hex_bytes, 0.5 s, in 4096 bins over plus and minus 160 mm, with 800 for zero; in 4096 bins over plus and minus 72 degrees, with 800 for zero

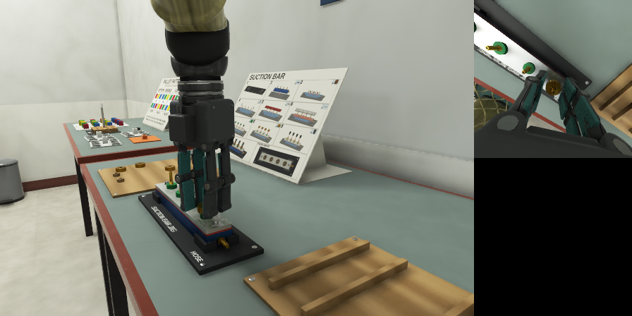R -51 171 445, 0 100 -1, 78 0 -63, 34. Camera 1019, -1 24 97, 100 2 0

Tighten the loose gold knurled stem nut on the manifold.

7FF8038007FD8006F8FF5
